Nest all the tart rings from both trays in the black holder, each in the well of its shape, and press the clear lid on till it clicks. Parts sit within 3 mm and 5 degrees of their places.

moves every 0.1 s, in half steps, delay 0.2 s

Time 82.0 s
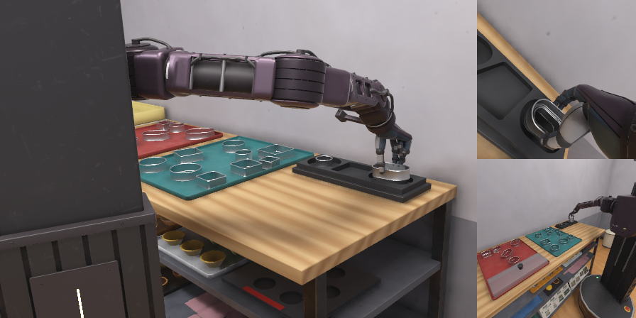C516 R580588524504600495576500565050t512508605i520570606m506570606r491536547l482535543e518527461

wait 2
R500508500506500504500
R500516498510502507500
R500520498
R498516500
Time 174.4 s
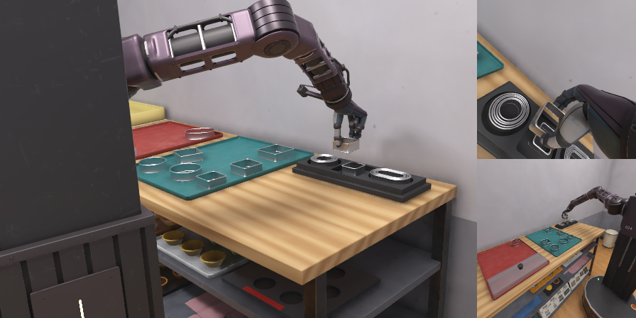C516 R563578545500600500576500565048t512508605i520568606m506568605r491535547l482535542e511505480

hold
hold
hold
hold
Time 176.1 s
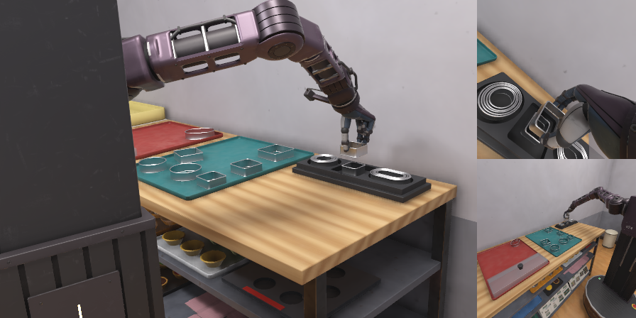C516 R564579544500600500577500564048t512508605i520568606m506568606r491536547l482535542e511506479

R494512504492502494500
R492526506487504489500
R490532505487502489500
R494526502
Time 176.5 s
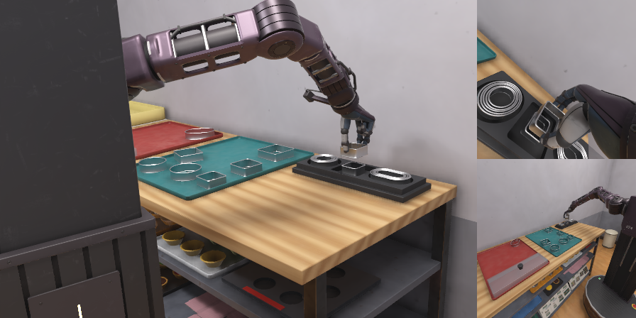C516 R564582544503600496577500563048t513508605i520568606m505568606r491536547l482535542e511504482

R496516500
R498510498
R498506500
R500504498
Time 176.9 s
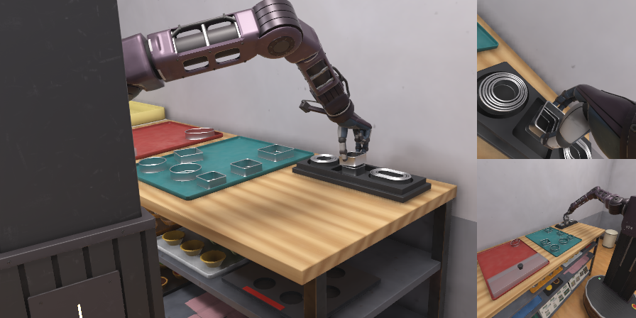C516 R563586544505600493578500563048t513508605i520568606m505568606r491536547l482535542e511505485

R498506498
R496508500
R496508502
R496504502
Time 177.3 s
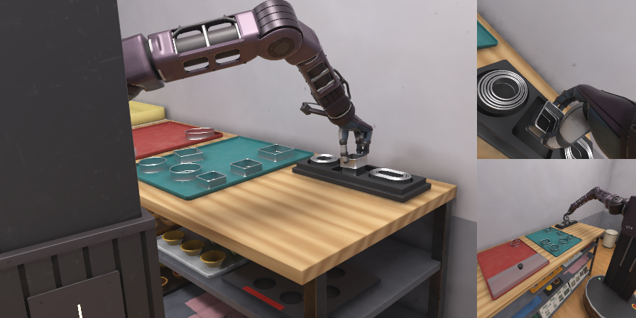C516 R564588544505600493577500563048t513508605i520568606m505568606r491536547l482535542e512506485

hold
hold
hold
R498508498510502507500
R500516496515502511500
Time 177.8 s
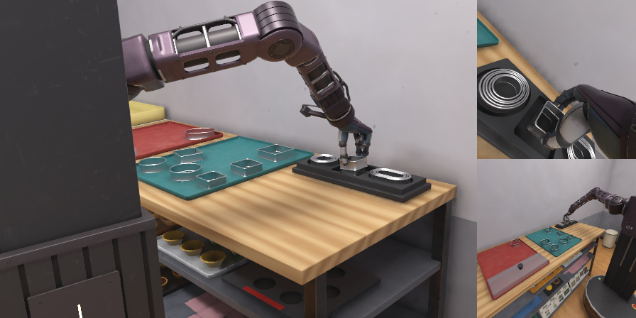C516 R564588544505600493577500563048t513508605i520568606m505568606r491536547l482535542e512506485

R500520496516502509500
R498516498
R496510500
hold
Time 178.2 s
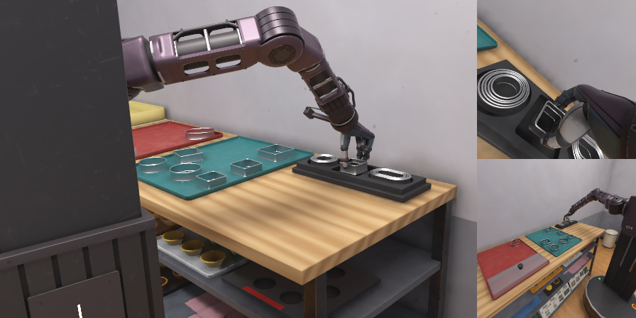C516 R564592543500600501578499562048t513508605i520568606m505568606r491536547l482535542e512510483

hold
hold
Rt500506500i500497500m500497500
R496500500t501500500i500499500m500499500
Rt500498500i500502500m500502500
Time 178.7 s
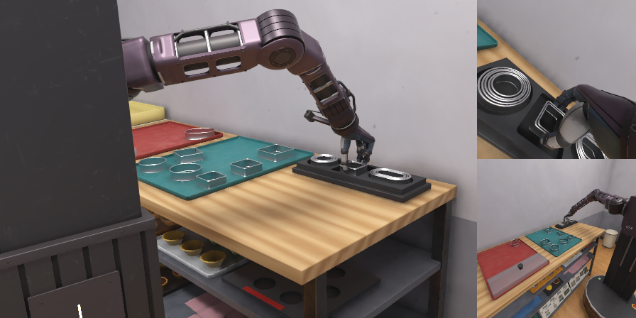C516 R564592543500600501578499562048t513508605i520568606m505568606r491536547l482535542e512510484

R496494502t500496500i500504500m500504500
R494472502500498500500t500490500i500512500m500513500r500500501l500500501
R488450501500496500500m500511500r500500503l500498504
R468440500498486500500t500495500i500507499m500507499r500499504l500499503
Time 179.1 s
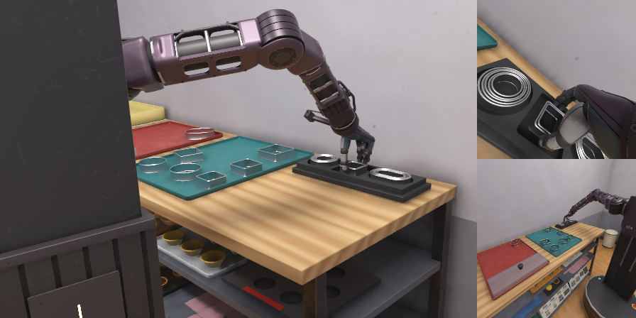C516 R564591544500600501578499563058t513503605i520573606m505573606r491536547l482535542e512509483

R444446501498474500500r500498506l501498505
R424466504500464500500
R416484506500460500500t500501500l500500502
R412496505500458500500r500500502l500500501
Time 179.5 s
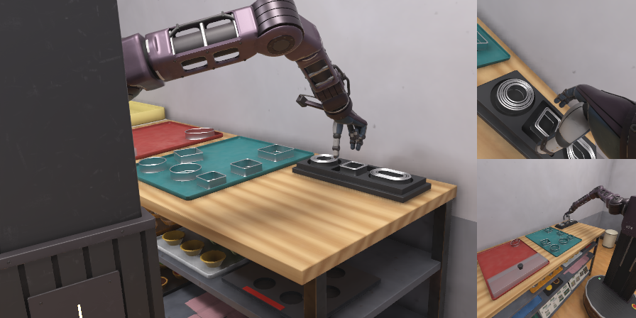C516 R556581544500600501568499573070t513498605i520580605m505580605r492534553l482533548e511502476

R414500505500458500500l500500502
R412502505500458502500r500500501l500500501
R412502505500458502500l500500501
R412500505500458502500
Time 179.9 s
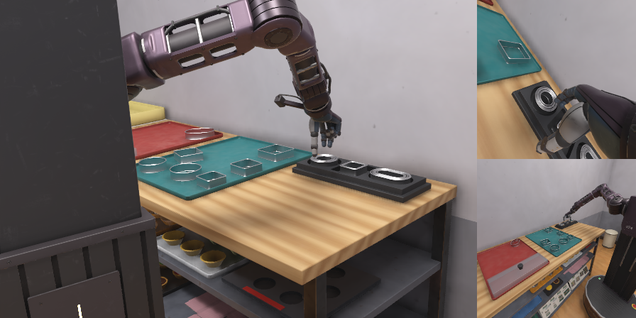C516 R540580545500600501545499589069t513498605i520580605m505580605r492534555l482533549e509499471

R412500505500458500500
R411500507500458500500
R411500507500458500500
R412500505500458502500
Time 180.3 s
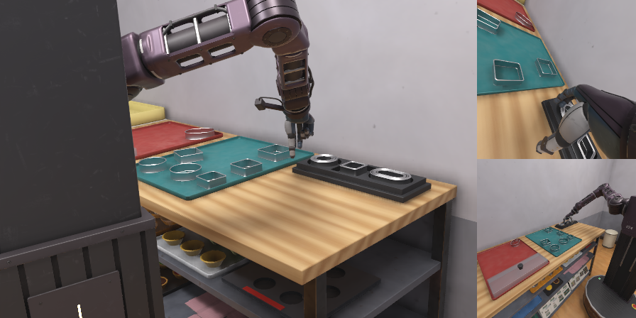C516 R521580546500600501515499599069t513498605i520580605m505580605r492534555l482533550e509499468

R412500505498458500500
R414500505498458500500
R414500505500458500500
R414500505500460502500
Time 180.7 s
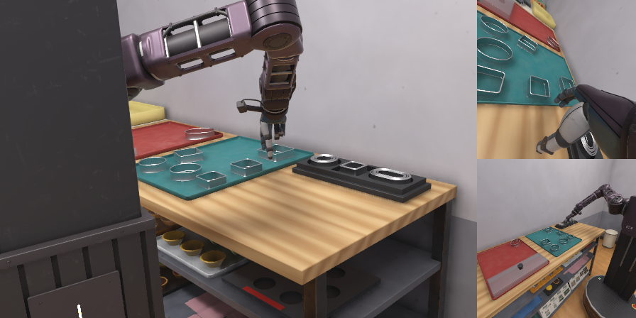C516 R505581546501600500487500599069t513498605i520580605m505580605r492534555l482533550e509501467

R412500505500460500500
R414500505498460500500
R414500505500458500500e509524521
R416502506500458500500
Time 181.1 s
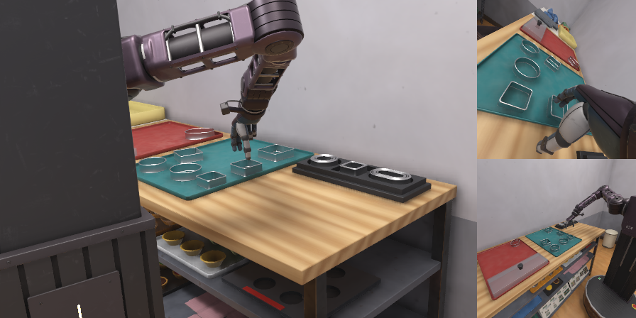C516 R491581547501600500464500593069t513498605i520580605m505580605r492534555l482533550e510503470

R420508506500462500500
R438524505500470500500
R460538502500482500500
R480532501500492500500
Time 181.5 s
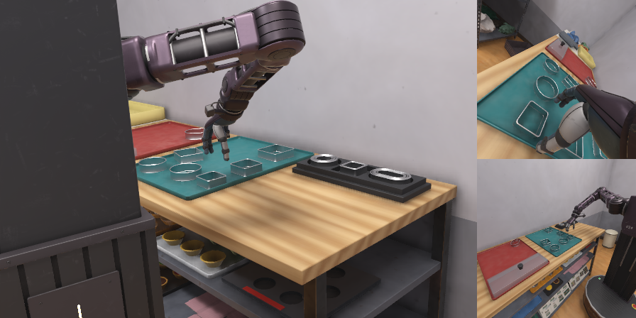C516 R476584548501600500440500580069t513498605i520580605m505580605r492534555l482533550e512507476

hold
R496502500
hold
R498500500
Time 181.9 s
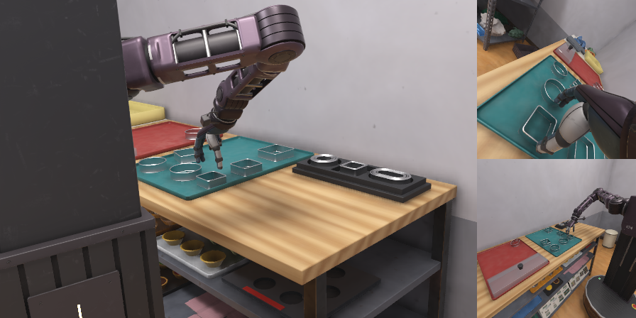C516 R474587548501600500439500579069t513498605i520580605m505580605r492534555l482533550e512508479

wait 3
R498520500
R498540500500500502500
R498548500
R498538500
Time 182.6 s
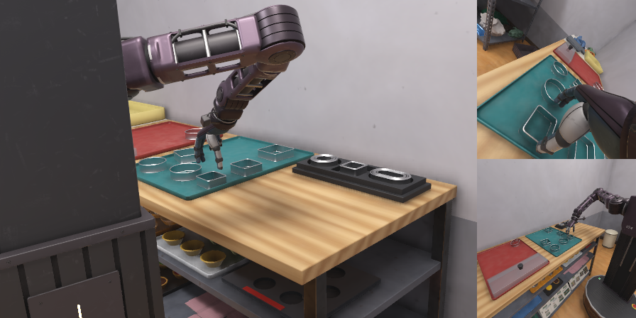C516 R474590548500600500439500579069t513498605i520580605m505580605r492534555l482533550e512509481

R496522500
hold
hold
R498498500
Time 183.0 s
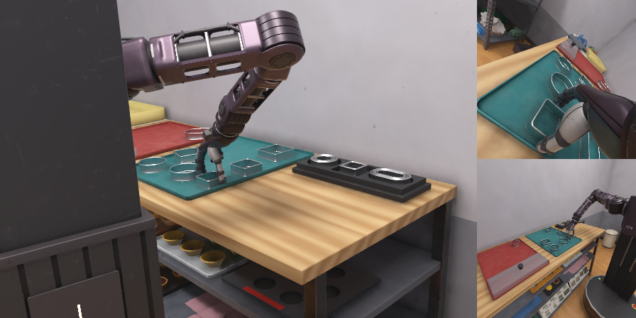C516 R474595548500600500439500579069t513498605i520580605m505580605r492534555l482533550e512511484

hold
hold
hold
Rt500510500i500495500m500495500
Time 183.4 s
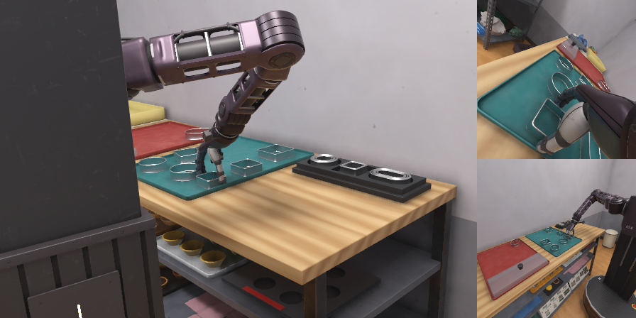C516 R475595548500600500439500579069t513498605i520580605m505580605r492534555l482533550e512511483

hold
Ri500495500m500495500
Rt500502499i500495500m500495500
Rt500499500i500499500m500499500
Rt500505500i499497500m500498500r500500499
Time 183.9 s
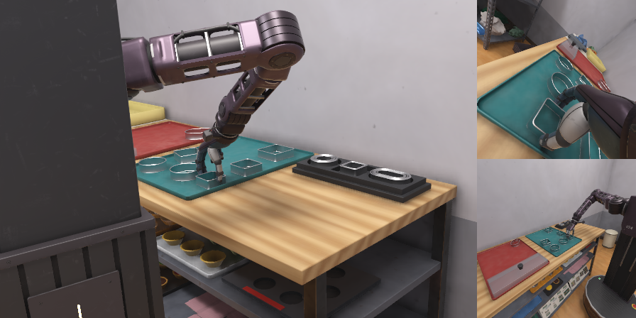C516 R475595548500600500439500579057t513506605i520575605m505576605r492534555l482533550e512511483

Rt500511500i499497500m500497500r500500497l501500498
Rt501514499i499495500m500496499
R496486500t501512499m500495499
R498464500t501512499i500492500m500493499r500500498l501500498e499496476
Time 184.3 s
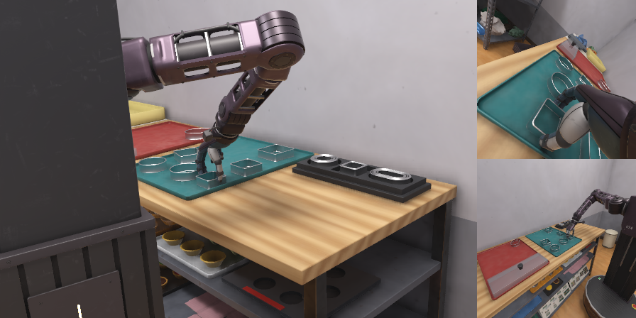C516 R475595548500600500439500579055t513507605i520575605m505575605r492534553l482533548e512511483

R506436502500504500500r500500498e498488458
R522414503500510500500t500512499r500500498l500500498e495482446
R548420507500520500500e493482448
R578450510500530500500r500500498l500500498e494492458
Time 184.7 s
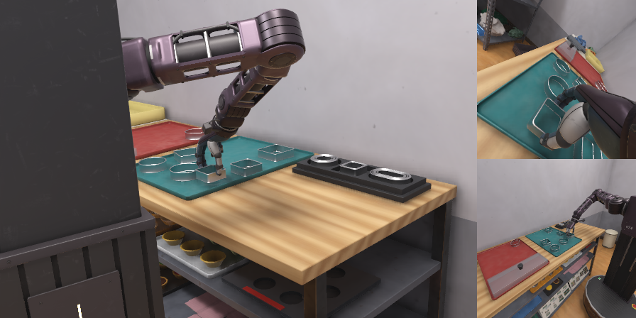C516 R476587548500600500440500580055t513507604i520574605m505574605r492534551l483533546e512508477

R597480513500538500500e495498472
R603496514498540500500e499506482
R600500511500540500500r500501498l500501499e499502488
R598498509500542498500e498498492
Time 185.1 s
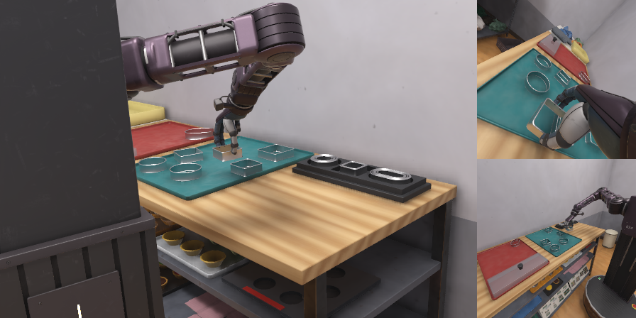C516 R491578550499600500458500591055t513507604i520574605m505574605r492534549l482533545e511507470

R596498505500542498500e498494498
R594498505500542498500
R590500503500542498500
R586500501500542498500
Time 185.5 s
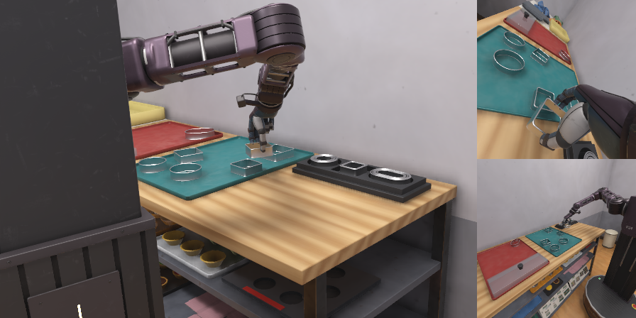C516 R510578552499600500484500599055t512507604i520574605m505574605r492535548l482534544e511506469

R582500498500540498500t501513499r500501499l500501499
R580498496500540500500
R578498494500542500500
R577498492500542498500
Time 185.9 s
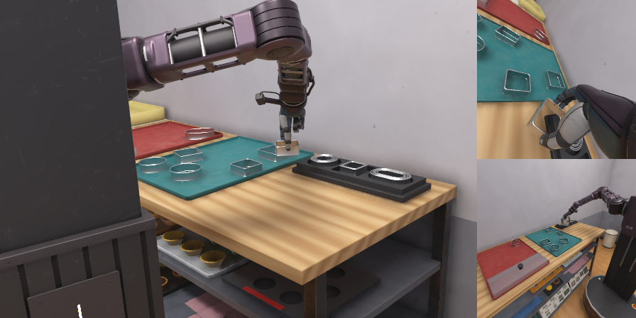C516 R527578552499600500511500599055t513507604i520574605m505574605r492535547l482535543e511505471

R573500488500542498500
R571500488500542498500
R567498486500542498500
R563498483498540498500
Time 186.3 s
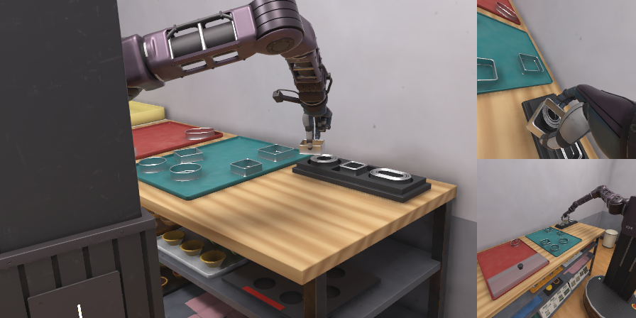C516 R545578549499600500542500591055t513507604i520574605m505574605r492536547l482535543e510502475

R561498481500540498500
R557498481500540500500
R551500481500538500500
R541502482500532500500
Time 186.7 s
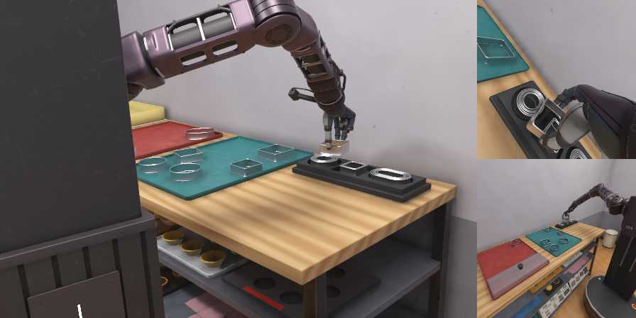C516 R556578546500600500562500578055t513507604i520574605m505574605r492536547l482535543e510499481

R527502487500522498500
R512502495
R502502498
hold
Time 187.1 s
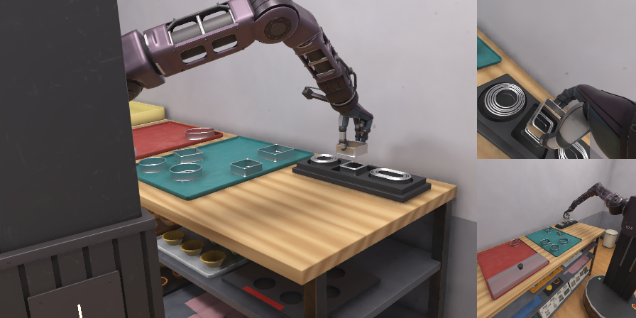C516 R564579543499600501576500564055t513507604i520574605m505574605r492536547l482535543e509498485

hold
hold
R494510504492504492500
R492524506489506487500
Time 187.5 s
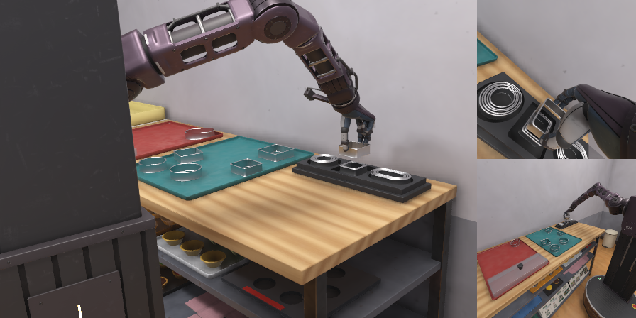C516 R564579543500600500576500564055t513507604i520574605m505574605r492536547l482535543e509498485

R490534505488504491500e484488581
R492530504e496510534
R496520498e506518506
R496512496e504512500
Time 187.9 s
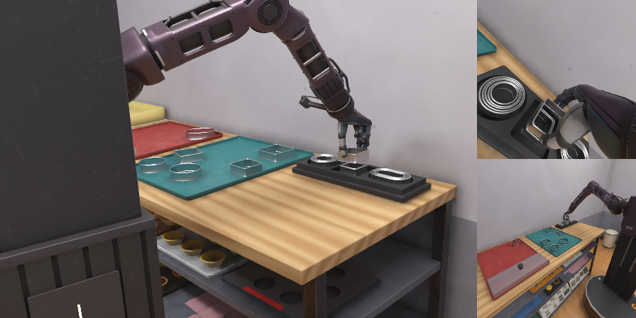C516 R563585544505600494578500563055t513507604i520574605m505574605r492536547l482535543e507495498

R496506498500500498500e506512494
R498504498e507512490
R498506498
R496508500
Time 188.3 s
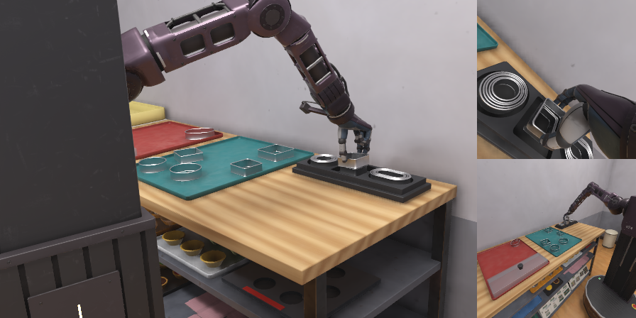C516 R564586543505600495578499563055t513507604i520574605m505574605r492536547l482535543e507497497

hold
R496504500
R496500500
hold
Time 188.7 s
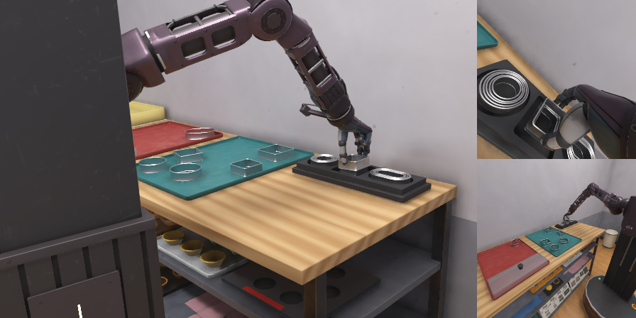C516 R564588543505600494578499563055t513507604i520574605m505574605r492536547l482535543e508498497

hold
hold
R496508496508498506500
R498518494513498511500
R498522494514498509500
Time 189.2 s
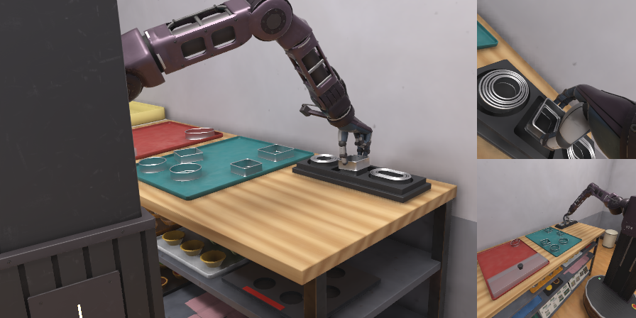C516 R563588543504600496578499563055t513507604i520574605m505574605r492536547l482535543e508498496

R496520498
hold
hold
hold
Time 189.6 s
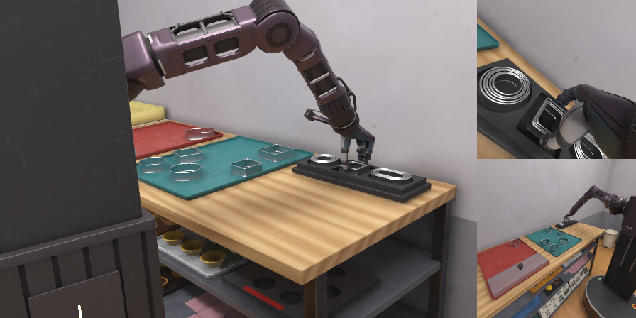C516 R564592543500600502577499564055t513507604i520574605m505574605r492536547l482535543e510503492

hold
hold
R496500500
Rt501506500i500497500m500497500
Rt500499500i500499500m500499500
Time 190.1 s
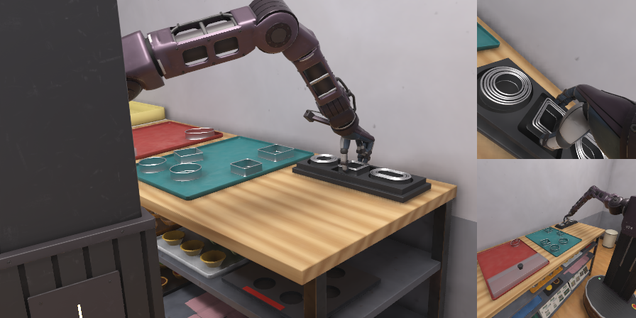C516 R564592543500600502577499564055t513507604i520574605m505575605r492536547l482535543e510503492

Rt500498500i500502500m500502500
Rt500496500i500504500m500504500
R494484502t500489500i500511500m500511500r500500501l500500501
R492460502t500489500i500508500m500509500r500497503l501498502e497480482
R478444507t500493500m500505500r500498505l500498504e491460487
R449444517r500499503l500499503e477436513
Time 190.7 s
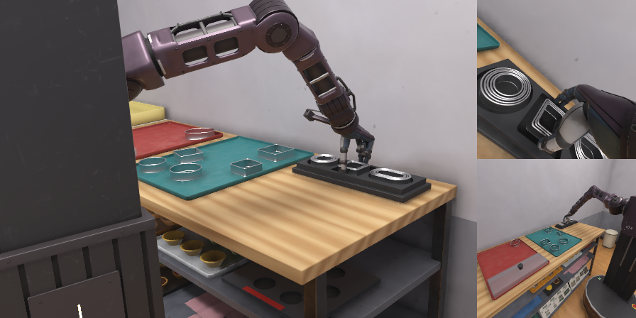C516 R564589543500600502577499563075t513496605i520584605m505583605r492535548l482535544e510502491

R418462532498500502500r500500502l500500502e482450505
R396482541r500500502l500501503e495480480
R387494546500502500500e506506468
R383498546l500500501
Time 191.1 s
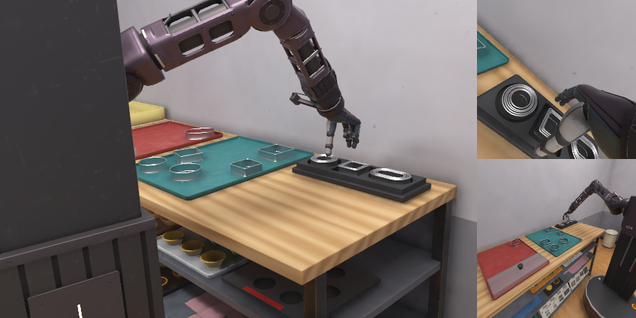C516 R551581548500600500577500563077t513495605i520584605m505584605r492534552l482533547e507493489

R383498548r500500502l500500501
R383500548r500500503l501499501
R385500548
R385500548498502502500
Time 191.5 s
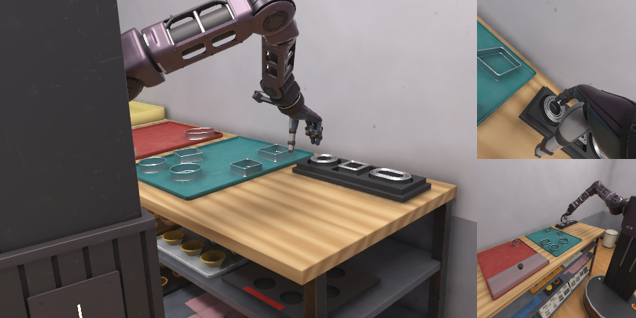C516 R526581558501600501578499563077t513495605i520584605m505584605r492533555l482533549e508495488

R383500548
R383502546
R398510541
R430530528
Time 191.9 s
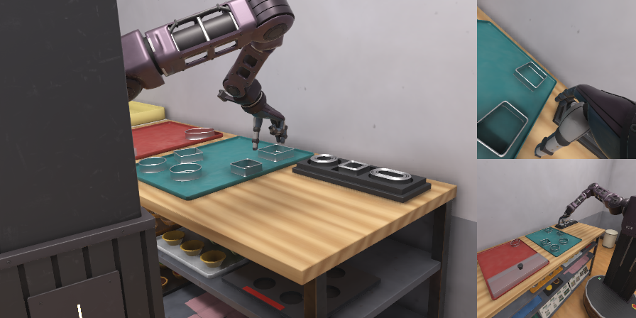C516 R504581567500600500579500562077t513495605i520584605m505584605r492533556l482533550e508500497

R461540516
R486528505
R496510500
hold
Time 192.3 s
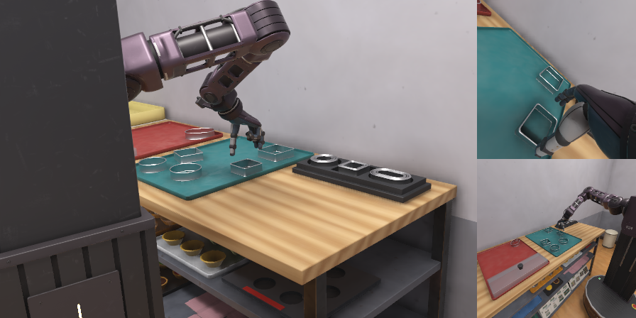C516 R497587570500600500579500562077t513495605i520584605m505584605r492533556l482533550e508506505

hold
R498500500
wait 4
R500500498
hold
hold
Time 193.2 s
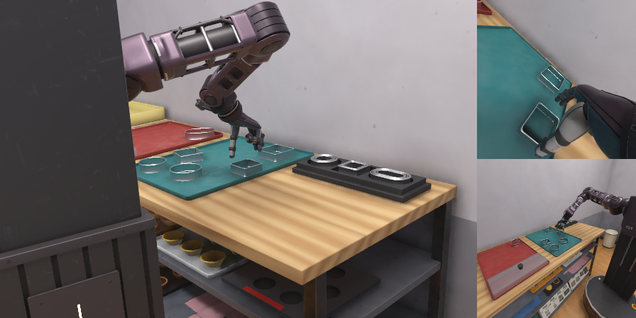C516 R497587570500600500578500562077t513495605i520584605m505584605r492533556l482533550e508506505

hold
R498518500500502500500
R498536502
R498544502
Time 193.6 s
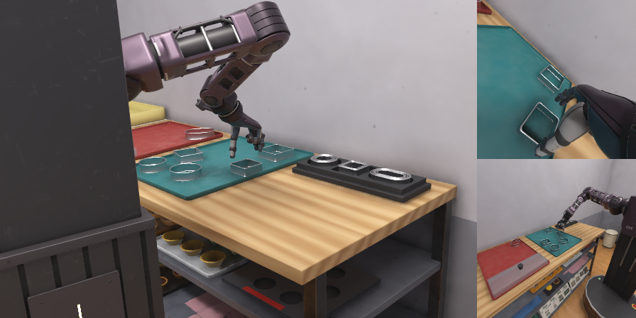C516 R498588570500600500579500562077t513495605i520584605m505584605r492533556l482533550e508506506

R498536500
R498520500
R496508498
hold
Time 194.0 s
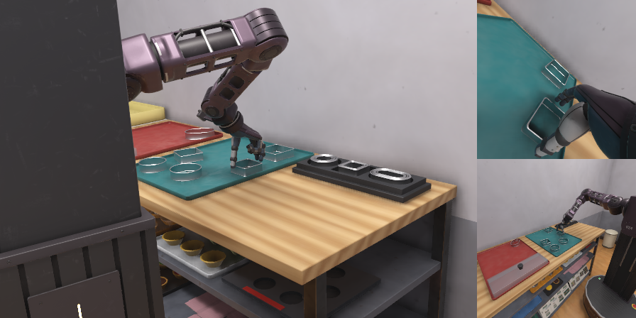C516 R498595570500600500579500561077t513495605i520584605m505584605r492533556l482533550e507509509

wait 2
Rt500510500i500494500m500489500
hold
Ri500495500m500495500
Rt500497500i500495500
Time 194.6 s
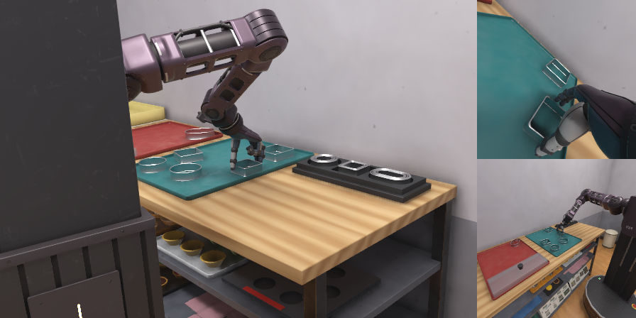C516 R497595570500600500579500561065t513501605i520579605m505577605r492533556l482533550e507510509

Rt500502500i500498500m500498500r500500499
Rt500508501i500497501m500494500r500500498l500500499
Rt500515500i499496500m500493499r500500497l500500498
hold
